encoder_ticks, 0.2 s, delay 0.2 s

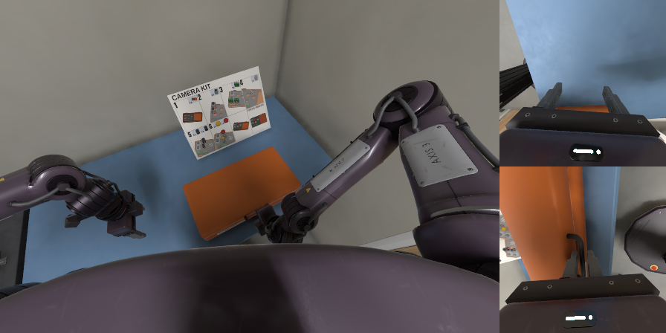R joints 86 19 -144 126 -20 -61 52, 309 -51 70, 48 23 -85, -76 -38 -53, 18. L joints 99 89 -124 130 -70 -16 55, 290 339 143, 0 0 -100, 96 29 0, 79. Torso joints 880. Base. Head -3 58. Camera 123 -1 725, 52 -3 -85, -5 -100 0
3028,2260,411,3483,1823,1357,2634,18,3170,3062,642,3530,1248,1869,2673,79,880,0,0,2048,2016,2712

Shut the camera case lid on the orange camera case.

3034,2309,453,3536,1750,1340,2652,21,3172,3071,645,3534,1246,1868,2669,91,879,0,0,2048,2016,2711
